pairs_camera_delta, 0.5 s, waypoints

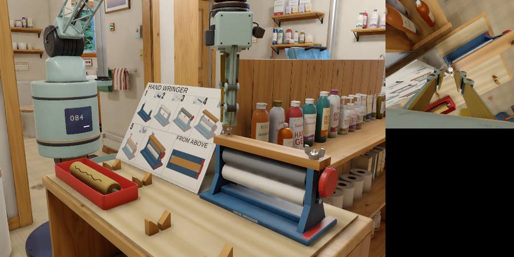R 90 -36 800, 0 98 21, 9 21 -97, 33. Camera 358, 0 -98 -21

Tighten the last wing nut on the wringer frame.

position x=-14 y=-21 z=+16 rotation rx=+0.2 ry=+0.0 rz=+0.2 grip=-33
